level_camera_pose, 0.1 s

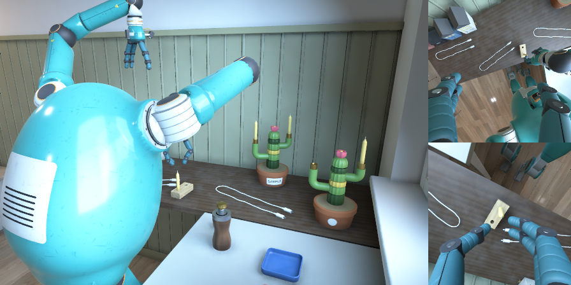R -146 425 1126, -1 100 1, -100 -1 -9, 29, tips 0 -24 145, 12 22 147, -12 23 147. L -302 63 1247, 0 100 0, 70 0 -71, 126, tips 0 75 145, 12 -74 147, -12 -74 147. Base. Camera 1319, 0 30 95, 100 1 0
R463606531499600501400499491029t500500500i500500500m500500500 L424516562500600500570500429126t500500500i500500500m500500500 B500500500

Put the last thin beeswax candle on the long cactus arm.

R464613531499600500400499491030i500501500
